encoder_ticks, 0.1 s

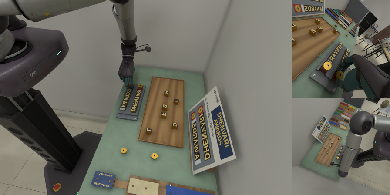R joints -32 83 39 84 113 -78 6, 332 293 51, 1 0 -100, 10 -99 0, 24, tips 14 26 124, 24 65 125, 6 66 125, -10 42 56, -22 42 51. Torso joints 866. Base. Camera 546 -294 610, -14 67 -73, 98 22 1
1689,2991,2486,3004,3329,1166,2114,24,14,26,124,24,65,125,6,66,125,-10,42,56,-22,42,51,866,0,0,2048

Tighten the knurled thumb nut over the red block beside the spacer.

1668,2972,2467,3059,3245,1192,2053,32,14,22,124,24,69,125,6,71,125,-10,40,62,-21,40,56,866,0,0,2048
